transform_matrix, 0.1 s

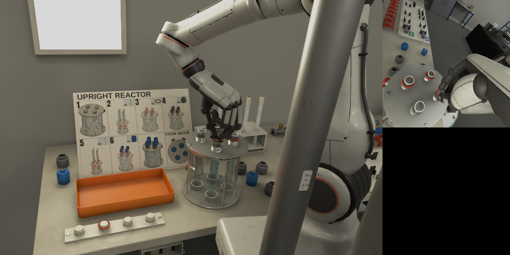R 398 148 245, 0 -1 -100, -39 -92 1, 3, tips 21 54 176, 34 79 178, 9 78 177, -14 57 94, -30 55 85. Base. Camera -405 374 642, 89 -16 -42, -15 -99 7
matrix: 0.922 -0.387 0.005 0.398 -0.387 -0.922 -0.012 0.148 0.009 0.009 -1.000 0.245; gripper: 0.003; thumb: 0.021 0.054 0.176; index: 0.034 0.079 0.178; middle: 0.009 0.078 0.177; ring: -0.014 0.057 0.094; little: -0.030 0.055 0.085
base: 0.000 0.000 0.000

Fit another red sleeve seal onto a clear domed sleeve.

matrix: 0.922 -0.387 0.005 0.397 -0.386 -0.922 -0.029 0.147 0.015 0.025 -1.000 0.236; thumb: 0.021 0.055 0.176; index: 0.033 0.079 0.178; middle: 0.009 0.078 0.178; little: -0.030 0.055 0.084
